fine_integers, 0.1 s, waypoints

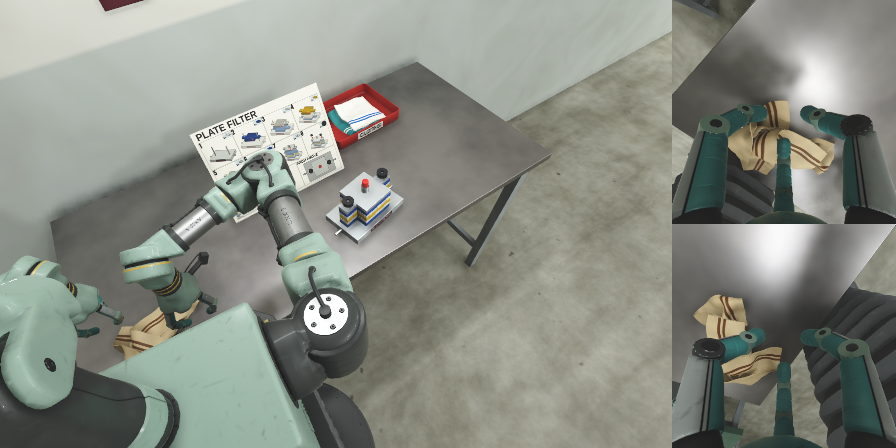R 343 17 127, 0 0 -100, -100 -5 0, 47, tips 0 -33 147, 26 15 147, -27 16 147. L 457 241 83, 0 0 -100, 100 -4 0, 44, tips 0 30 146, 26 -15 146, -26 -15 146. Base. Camera -102 -171 913, 52 -23 -82, -47 -88 -5
34337,1711,12657,22787,-21608,72,4715,0,-3318,14692,2623,1550,14656,-2692,1553,14689,45689,24136,8251,22657,21722,18,4382,0,2997,14647,2605,-1506,14632,-2559,-1501,14613,0,0,0

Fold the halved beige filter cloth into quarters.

32075,6113,9737,24149,-20207,85,2584,0,-2718,14492,2123,1250,14456,-2092,1253,14489,45720,24037,7494,22811,21555,51,4401,0,2963,14664,2633,-1538,14603,-2585,-1529,14623,-40,3,2
